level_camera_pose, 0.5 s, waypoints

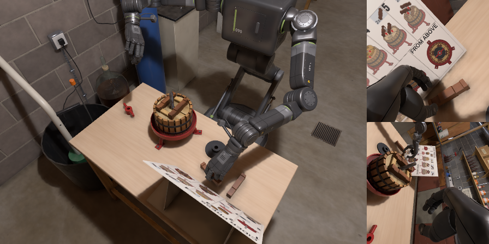R -236 626 862, -35 87 -35, 49 -15 -86, 28, tips 15 25 125, 23 68 125, 6 68 125, -10 40 66, -22 39 60. L 101 877 446, 0 100 0, 81 0 59, 36, tips 15 -21 124, 23 -72 125, 6 -72 125, -10 -40 66, -21 -39 59. Base. Camera 949, -2 78 63, 100 3 0
R441657466465587465549485414028t500500500i500500500m500500500r500500500l500500500 L525719362500600500581500559036t500500500i500500500m500500500r500500500l500500500 B500500500

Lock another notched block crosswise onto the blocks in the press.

L525726362501600500581500559034t500498500i500502500m500502500r500500499l500500499
